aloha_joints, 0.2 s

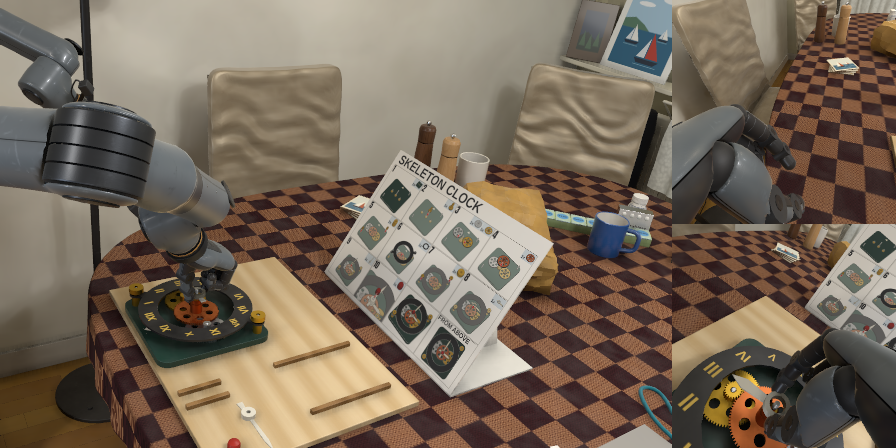R joints 85 88 -107 120 -122 28 -112, 474 -192 83, -5 20 -98, 99 12 -3, 9, tips 17 28 124, 25 65 125, 6 44 69, -13 41 60. L joints 75 94 -82 131 -127 46 -65, 496 167 175, 18 -51 -84, -87 -48 10, 13, tips 16 -26 123, 25 -67 125, 6 -43 74, -13 -40 67. Torso joints 617. Base. Camera -12 -1092 736, 59 68 -44, 79 -61 11
[1.309, 1.638, -1.440, 2.284, -2.209, 0.808, -1.134, 0.13, 0.016, -0.026, 0.123, 0.025, -0.067, 0.125, 0.006, -0.043, 0.074, -0.013, -0.040, 0.067, 1.480, 1.540, -1.873, 2.102, -2.131, 0.483, -1.959, 0.10, 0.017, 0.028, 0.124, 0.025, 0.065, 0.125, 0.006, 0.044, 0.069, -0.013, 0.041, 0.060, 0.617, 0.000, 0.000, 0.000]

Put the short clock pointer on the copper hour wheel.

[1.309, 1.638, -1.440, 2.284, -2.209, 0.807, -1.134, 0.14, 0.016, -0.026, 0.123, 0.025, -0.067, 0.125, 0.006, -0.043, 0.075, -0.013, -0.040, 0.067, 1.471, 1.536, -1.861, 2.108, -2.157, 0.500, -1.919, 0.00, 0.018, 0.035, 0.122, 0.024, 0.058, 0.123, 0.006, 0.044, 0.069, -0.013, 0.041, 0.060, 0.617, 0.000, 0.000, 0.000]
